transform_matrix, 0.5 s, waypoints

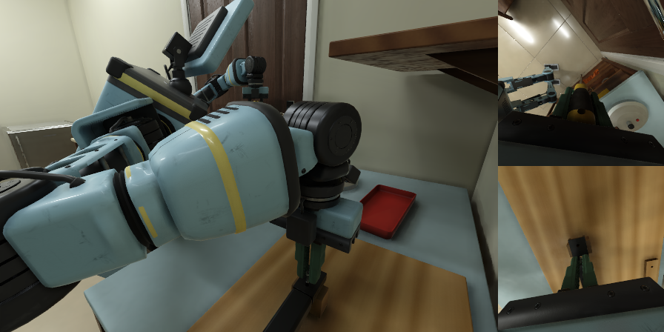R 367 -514 89, 0 0 -100, 68 -73 0, 8. L 428 253 229, -2 -1 -100, 97 -24 -1, 33. Base. Camera 248 -761 349, 13 93 -33, 99 -15 -3
right matrix: 0.733 0.680 0.001 0.367 0.680 -0.733 -0.004 -0.514 -0.002 0.004 -1.000 0.089; gripper: 0.008
left matrix: 0.240 0.971 -0.018 0.428 0.971 -0.240 -0.011 0.253 -0.015 -0.015 -1.000 0.229; gripper: 0.033
base: 0.000 0.000 0.000

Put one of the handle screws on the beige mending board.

right matrix: 0.727 0.686 0.001 0.367 0.686 -0.727 -0.004 -0.514 -0.002 0.003 -1.000 0.076; gripper: 0.000
left matrix: 0.240 0.971 -0.018 0.428 0.971 -0.240 -0.011 0.253 -0.015 -0.015 -1.000 0.230; gripper: 0.000
